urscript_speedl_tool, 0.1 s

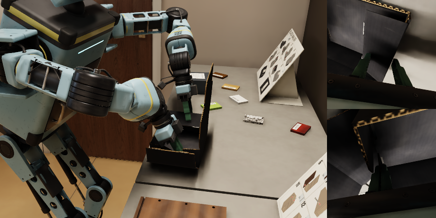R 68 622 977, 49 87 -10, 21 0 98, 2. L 105 593 1200, 18 93 -31, 21 27 94, 49. Base. Camera 669, 1 43 90, 100 -1 0

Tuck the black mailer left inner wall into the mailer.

speedl(in_tool([0.000, 0.000, 0.000, 0.00, 0.00, 0.00]), a=5) # right
rq_move(255) # right
speedl(in_tool([0.025, 0.012, 0.061, -0.70, -0.60, 0.24]), a=5) # left
rq_move(141) # left
set_base([0.000, 0.000, 0.00])
